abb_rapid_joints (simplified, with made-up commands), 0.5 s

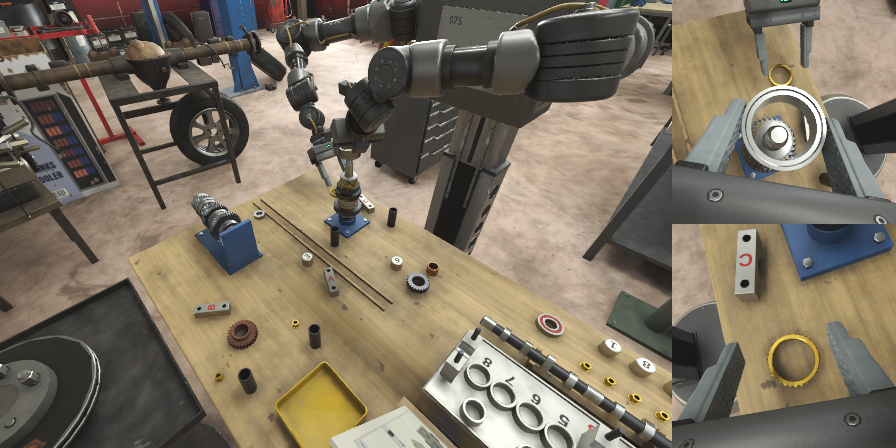R joints 68 61 -106 119 -29 0 -130, 385 -217 58, 6 66 -75, 100 -9 0, 67. L joints 98 10 -104 91 -40 31 -116, 465 -87 250, -33 -57 -75, -87 50 0, 59. Torso joints 843. Base. Camera 958 410 618, -50 -55 -67, -74 67 0
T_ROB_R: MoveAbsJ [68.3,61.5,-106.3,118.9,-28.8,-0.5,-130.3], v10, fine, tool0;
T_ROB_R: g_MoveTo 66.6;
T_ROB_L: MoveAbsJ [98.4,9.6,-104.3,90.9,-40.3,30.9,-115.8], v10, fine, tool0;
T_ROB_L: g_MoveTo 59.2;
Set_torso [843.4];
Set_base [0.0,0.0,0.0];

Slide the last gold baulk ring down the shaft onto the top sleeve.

T_ROB_R: MoveAbsJ [66.3,60.6,-106.6,116.5,-27.4,0.0,-132.3], v30, fine, tool0;
T_ROB_L: MoveAbsJ [96.8,9.3,-105.5,90.4,-39.7,29.7,-117.3], v40, fine, tool0;
T_ROB_L: g_MoveTo 48.3;
